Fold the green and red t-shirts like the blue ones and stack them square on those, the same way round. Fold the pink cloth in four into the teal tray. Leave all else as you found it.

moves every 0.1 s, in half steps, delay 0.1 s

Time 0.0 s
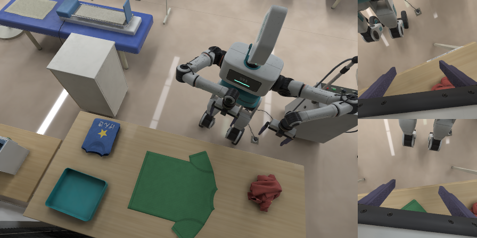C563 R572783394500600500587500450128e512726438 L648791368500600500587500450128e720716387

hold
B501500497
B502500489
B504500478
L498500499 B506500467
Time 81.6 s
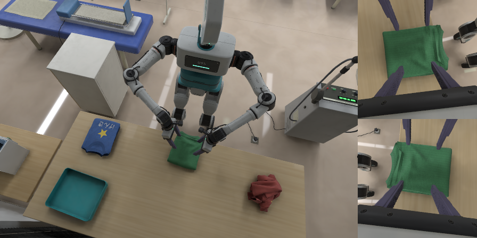C563 R504813365530594485470494405090e441737433 L535813355467594505530506595090e614727393

R486520454507500505500 L487520454503498493500
R487528461504500501500 L490526460503498497500
R488530465502500501500 L491530467503500499500
R492530477503500499500 L494532476501500498500
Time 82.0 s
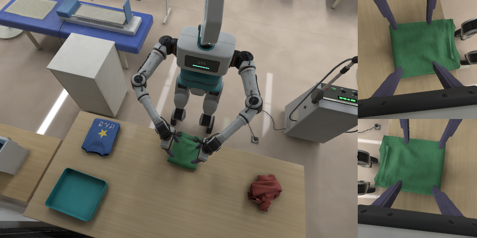C563 R501818355528596490471499404090e451741428 L533818346471595508530501595090e602734392

R494528487 L495528485501498498500
R498526495500502500500 L498524493
R499522497 L501522498500500500500
R501520498 L500522500
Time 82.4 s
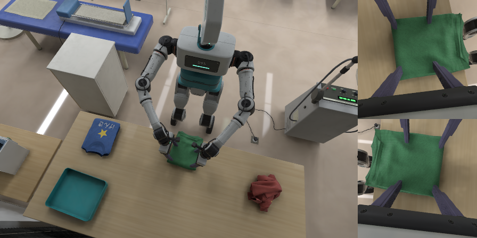C563 R501824353528596492470500404090e454744427 L532824343472596509529500596090e597739393

R500518500 L500518500
R500514500 L500514500
R498510499 L500510500
hold
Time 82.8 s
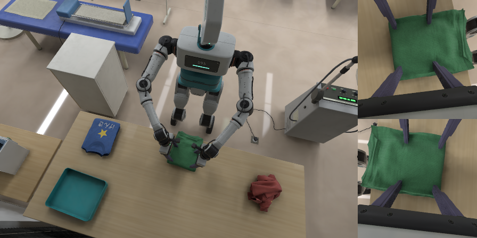C563 R501827353528596491470500405090e455746427 L532827343472596509529500596090e596741393

hold
hold
hold
R500504506 L502506505
R502504511502498501500 L505506515500498500500
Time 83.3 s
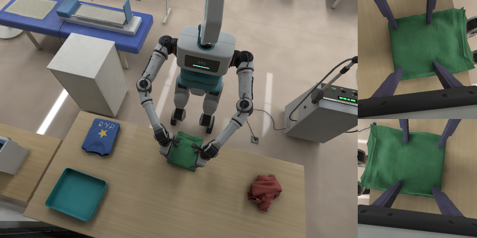C563 R501827353528596491470500405090e455746427 L532827343472596509529500596090e597740393

R504504517502496501500 L508506524
R508504523500496500500 L508506529500496500500e533478498
R507504522500496500500 L509506527e529482498
R505504521 L510506525503496499500
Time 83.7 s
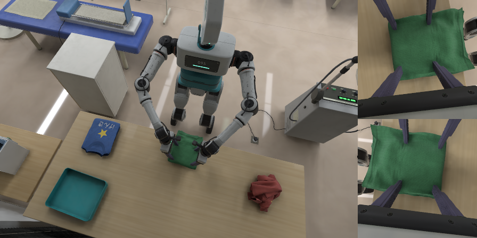C563 R502827357528596491473499404090e451745429 L533827348472596507527501596090e603737392

R504504517502496501500 L508506523503496499500
R503504514502496501500 L507506520500496500500
R502502511501496498500 L506502513
R502494507499496497500 L503496508499498502500
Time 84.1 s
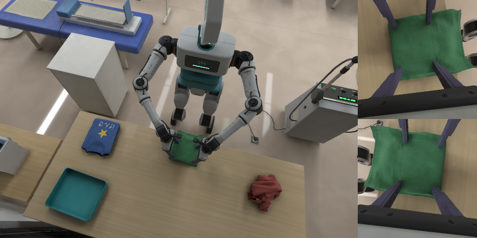C563 R503827359529595492475499403090e449745430 L535827352471596506524501597090e608735392

R500476504496498499500 L502478505499498504500
R499454502494500498500 L501456503496498505500
R500450500494500498500e480468507 L500450500496500505500
R500460500494500498500 L500460500497500503500
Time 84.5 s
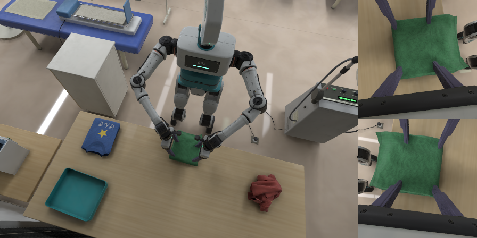C563 R503819360530595488476496403090e445741431 L535819352468595504523504597090e613730393

R500480500 L500480500
L500494500499500502500
hold
hold
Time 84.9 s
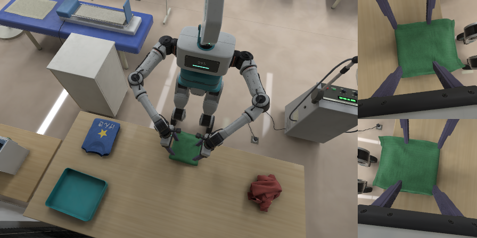C563 R503817360530594487476494403090e444739432 L535817352467594503523505597090e614728393

hold
R500500500
hold
R501498503500500500497 L499498502500500500497
R502494511494498500500 L504492512494502504500
R503486525485498499493 L508486524488502508500
R508478541478498496500 L513480539482502512500
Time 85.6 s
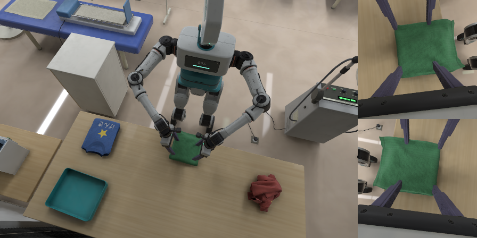C563 R503816362531594484477491403090e440738435 L535816354465594500524509597090e619726394

R510476553472498494489 L517476551478502517492
R510480557470496495500 L517478556475504520500
R512482558468496494496 L516482558476504519496
R513486556471496493500 L515488557478504519500e571504534
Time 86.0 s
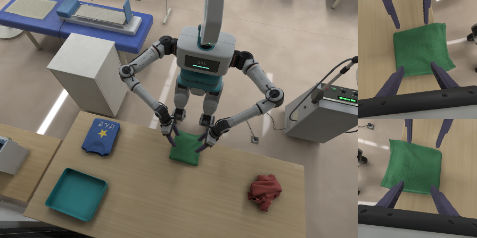C563 R505811373534587465478471407075e426736447 L539811364453587484523529593075e636720401

R513492554471496493497 L513492554478506519500e570530535
R512498552469494497500 L514498553475506516500
R510504551470494501500 L513504550473506515495
R509506549470494501500 L514508548471506515500
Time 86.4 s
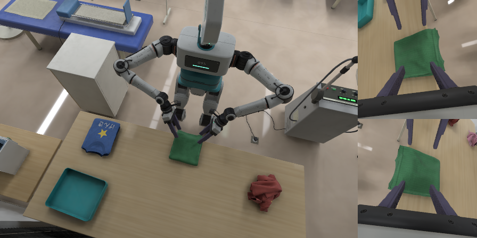C563 R507810385539576447480451415072e418742459 L542809376442576471521549585070e651730409

R510510547470494501495 L513510546473506513497
R509508533477496500500e491552546 L507508533479504509500e537562544
R506506517485498499500e496548537 L504506519487502506500e523550535
R503506510491498501500e500544534 L505506510492502505500e519540529
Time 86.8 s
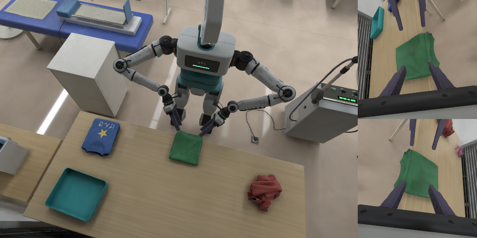C563 R509811393540564435482436425067e416753470 L544811385435565461519564575067e659743418

R506504511491496501500e505552536 L500506511492502503500e516542530
R517500511490496498500e514572548 L494504515492504505500e514558537
R515502510490496498500e522588564 L494502515492504505500e516566549
R496508511491500501497e529588582 L507506509492500503497e518562558
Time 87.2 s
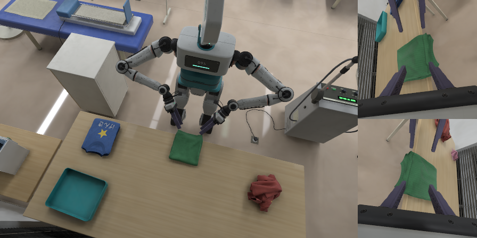C563 R512812396542560432484431430067e418768480 L544812388431560459518569570067e663755426

R493508512491500501500e538584585 L509508510492500503500e514562563
R505504510489498500500e551584584 L499506513492502505500e506568567
R501506509489500500500e564580589 L503508510492502505500e503568576
R491512512491502501500e564564589 L510508508490500505500e501558580
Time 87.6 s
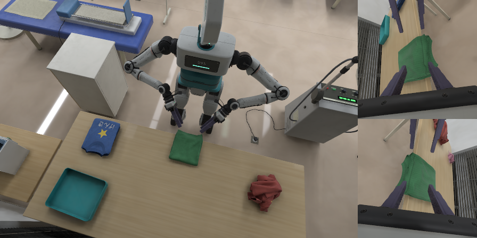C563 R512813398543555429485426434064e428785499 L544813390429555456517574566064e665769441

R493512512490502503500e553542574 L507508509490500505500e498546572
R498510510489500502500e545530560 L505508510490500505500e495540564
R502512511485500501500e560530572 L504514512488500504500e488546581
R504522519480500503500e587532598 L506522517481500505500e477558615
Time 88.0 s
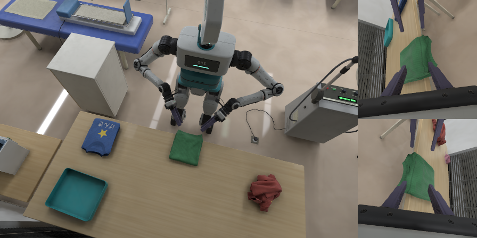C563 R510815400543550424486421440064e440793514 L546815392427550452515579559064e664778456

R501532524474502507497e591518603 L512532520474498507497e468552633
R500544523469502509500e570502585 L512544520469498507500e466536622
R501546520471502508500e545494560 L508548518470498506500e467522590
R501538515476500506500e528496534 L505540515477498504500e477514555
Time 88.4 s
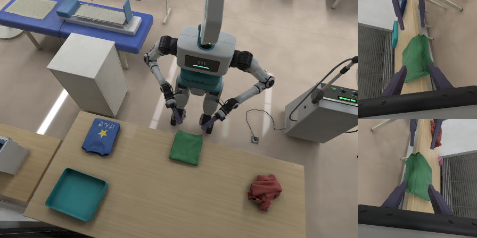C563 R511823405540535415490410458064e455794532 L548823396425535443510590543064e657787481

R503526510483500504500e515498517 L503528510484500502500e486508527
R500514504e505500504 L500514504
hold
L500500500500500500500
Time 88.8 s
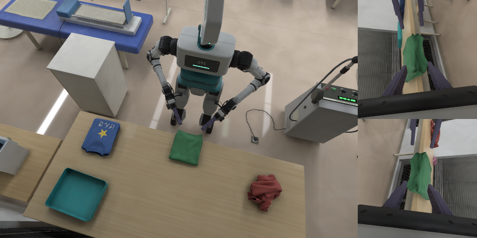C563 R511828407539527412492406467061e457794535 L549828398425528440508594533061e655788484

hold
hold
hold
R498496499507498498500 L502496501506502500500
R496492500515498495504e490498494 L504492500515502499504
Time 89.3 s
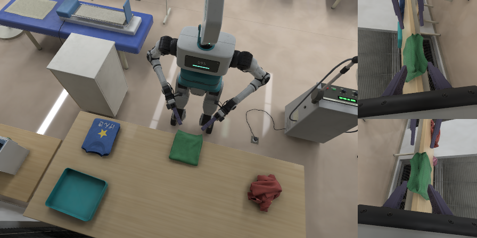C563 R511828407539528412492406466061e456794534 L549828398425528440508594534061e656787483

R492488503523496492500e486496492 L509490499525504497500e523480473
R489490506528494489508e479496488 L513488501530506494508
R484492509530494490500e465492480 L516492502532506495500
R482496508528494489513e449486472 L520496499529506496507
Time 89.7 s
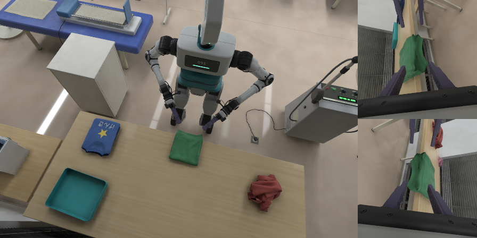C563 R509826408544541420487415450069e451793532 L551826398424541449512585551069e662782475

R479500505520490488500e424472462 L519500495523512502500
R477502500511486487500e406454455 L516500491516516508500
R475502497506488490500e421452461 L524502483509510505500e532420412
L520502486504502501500e513466473
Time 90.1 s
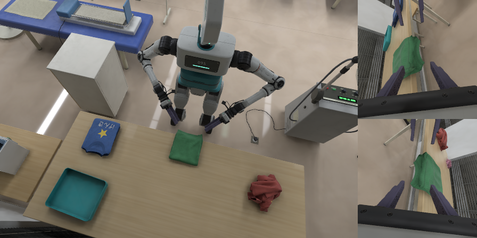C563 R504826409554547430485423438076e434785523 L555825396419546463515577562076e671766455

Le499508513
R500500500 L499500502e493526529
Le488532538
Le484538543
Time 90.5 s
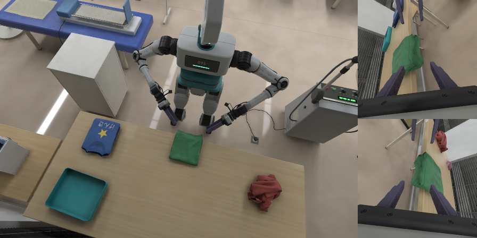C563 R503826409555546431485424437076e433784523 L557825396419546464515576563076e670770460

Le479542548
Le474546552
R501500498499498497509 L501502496500502500509e470542544
R496502494498494495500e457468466 L504504489500506504500e480526518
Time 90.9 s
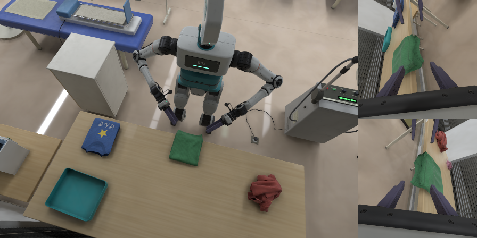C563 R503826409556546431485424437076e433784522 L557826396419546464515576563076e665779470

R487504489497490492500e438450448 L509506482503508508500e486518497
R478508485499488491500e447454449 L509504476503510510500e485520490
R474506484498490493500e472476466 L509502476501512509500
R481502476489492496500e507512492 L504504474490508509500
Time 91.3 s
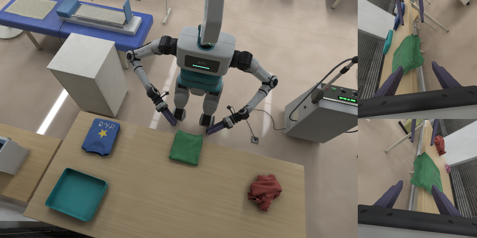C563 R500827406563542434485423437085e422775513 L559827392414541470515576563085e661783469

R490504470476496501504 L497506469477504508504
R493506467470500506500 L493510469471500508500
R493510467469500509500 L491510467467500507500
R493510469467500509500 L492510471467500507500
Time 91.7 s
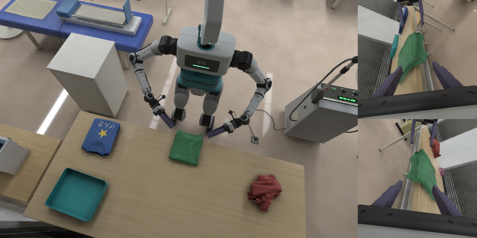C563 R497828399564531430488414451089e434787516 L558828385411530467511587549089e651792472

R494510472467500509503 L494510472467500507503
R496506477471500508500e595560509 L494508476472500506500e434542515
R496504483478502507500e607558505 L496506481479498505500e421544521
R496508494e580536503 L498506493489498502500e439530519
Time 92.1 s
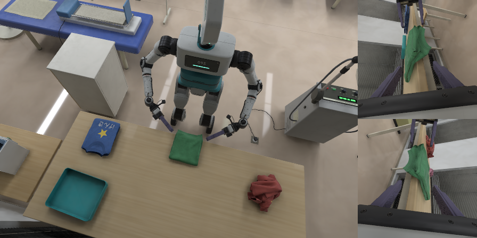C563 R496830394563518424493404472092e455801518 L557830379409518462507596528092e637802476

R498506499497500501500
hold
hold
R507500492 L491500496
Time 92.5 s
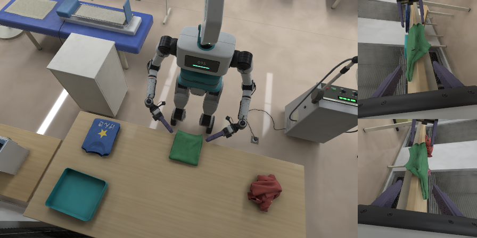C563 R496831394563516424494403475092e459802518 L557830379409516461506597525092e634803477

R512500485 L481502493
R519500484 L475502493
R525502486 L471500497
R528500489 L470500506
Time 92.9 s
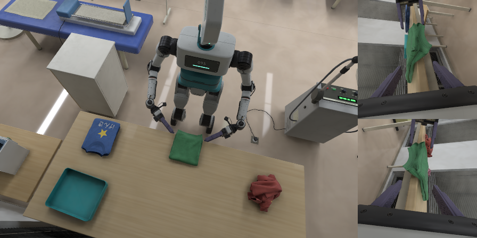C563 R499831391563516424494403475092e460803515 L552831378409516461506597525092e631804475

R529500492 L472500506
R529500492 L471500508
R528500494 L474500507
R521500495 L479500505
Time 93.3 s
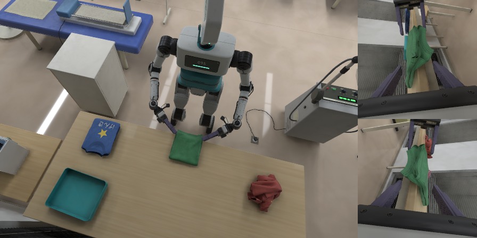C563 R505831389563516424494403475092e462804514 L546831379410516461506597525092e629805476

R514500497500500500487 L486500503500500500487
R506500500 L493498502
R503498503500500500474 L499498504500500500474
R500498504 L500498504
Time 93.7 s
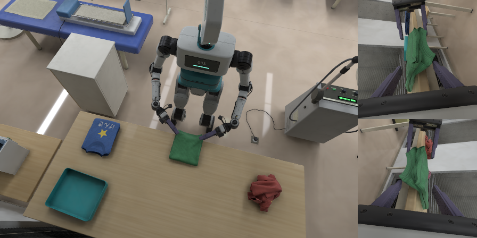C563 R508831388563516424494403475070e463805514 L543830380410516460506597525073e628805476

R500498504500500500487 L502498505500500500487
R500498504
R500498504500500500490 L501498503500500500490
R500498504500500500490 L501498503500500500490
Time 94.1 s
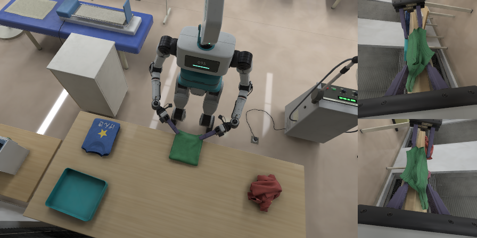C563 R508830389563516424494403475043e463804515 L543830381410516460506597525044e629805477

R501498503500500500490 L502498505500500500490
R501496503500500500490 L502498505500500500490
R500496504500500500490 L500496504500500500490
R500498504
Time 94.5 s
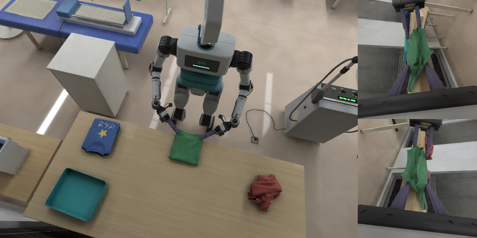C563 R508829390563516424494403475039e462804515 L544830382410516460506597525043e630804478

R501498503500500500490 L501498503
R501498503500500500490 L500498504500502500490
R500498504500500500490 L500498504500502500490
R500500504500500500490 L501498503500500500490
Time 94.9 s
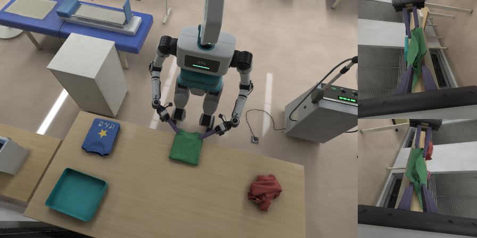C563 R508829391563516424494403475023e462804516 L544829382409516461506597525023e630804478

R500500500500500500490 L502500501500500500490
L500502500500500500493
R500500500500500500493 L500502500500500500493
R500500500500500500494
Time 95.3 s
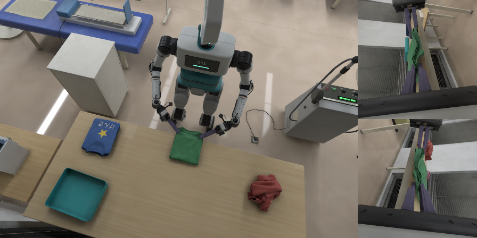C563 R508829391563516424494403475007e462804516 L544829382409516461506597525007e630804478

hold
R500502500
hold
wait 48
R498494499504500500500 L501496498505500498500
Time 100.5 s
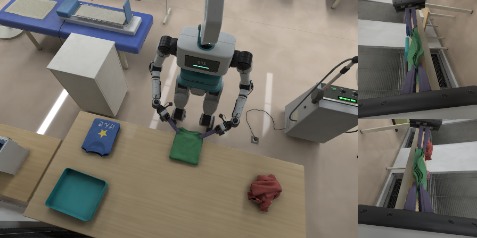C563 R508829391563516424494403475007e462804516 L544829382409515461506597525007e630804478

R497484497510500497500 L501486496510500497500
R497472492514500497500 L501474492514500497500e524492483
R495466490517500496500 L500466489519500496500e529490475
R494460487519500495500 L499462487521500495500e533486465
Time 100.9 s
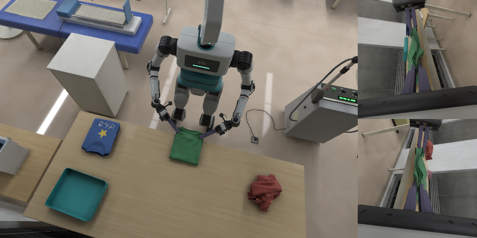C563 R508825390563521425492406467007e454801514 L544825381410520462508594533007e635803475

R497460486524500494500 L498460484522500493500e531486458
R497458486526500493500 L496458483524500494500e528486451
R496458483526500493500 L496458483526500495500
R495458481526500493500 L496458481528500494500
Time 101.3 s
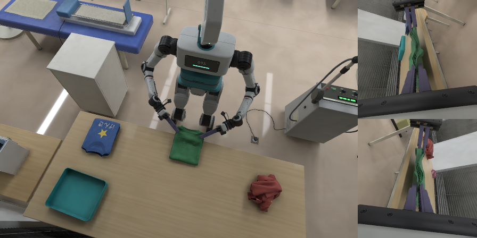C563 R507816387564531430488413451007e446798506 L543816378411531467512587548007e641799464

R495458481526500493500 L496458481528500494500
R495456481526500493500 L495458481528500494500
R495456479526500493500 L495456479527500496500
R494458476526500493500 L496456477526500493500
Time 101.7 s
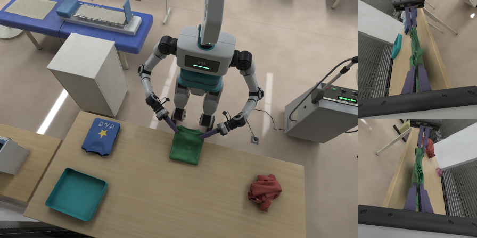C563 R506806383566541437485425436007e442796494 L542806374413541474516574565007e642796450

R494460476528500494500 L494458476526500493500
R493458474528500494500 L494458472526500493500
R491460467526500493500 L493460467528500494500
R492460465526500493500 L493460463528500494500
